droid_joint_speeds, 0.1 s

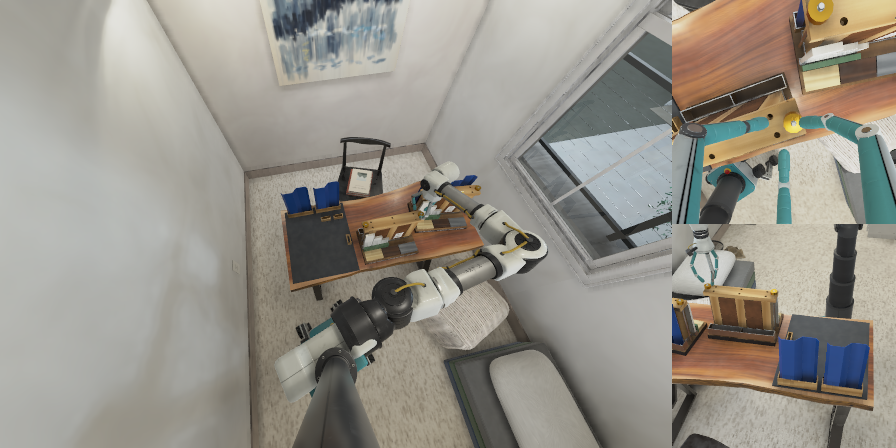R joints 72 105 -87 105 90 -75 158, 300 -688 1038, 0 -1 -100, -92 -38 0, 44, tips 0 -28 199, 25 14 199, -24 14 199. Torso joints 510. Base. Camera 26 -46 2014, 39 -22 -89, -50 -86 -1

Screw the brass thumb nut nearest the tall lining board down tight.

[0.05, 0.00, 0.01, 0.30, -0.08, -0.04, -1.70, 0.75, 0.000, 0.000, 0.000, 0.000, 0.000, 0.000, 0.000, 0.000, 0.000, 0.000, 0.000, 0.000, 0.00]
